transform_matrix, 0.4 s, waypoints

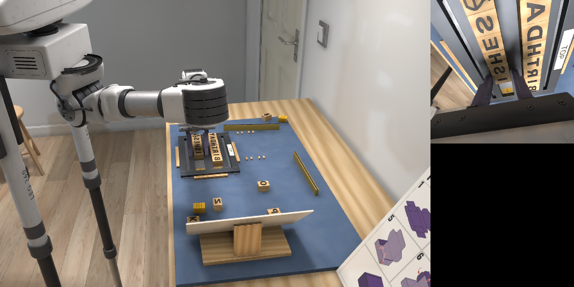R 492 178 41, 8 -26 -96, 96 29 0, 38. Base. Camera 744 -839 677, -16 85 -50, 98 18 -3
matrix: -0.282 0.956 0.079 0.492 0.919 0.292 -0.265 0.178 -0.276 -0.002 -0.961 0.041; gripper: 0.038
base: 0.000 0.000 0.000

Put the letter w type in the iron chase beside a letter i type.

matrix: -0.281 0.956 0.079 0.492 0.919 0.292 -0.263 0.178 -0.275 -0.001 -0.961 0.045; gripper: 0.037
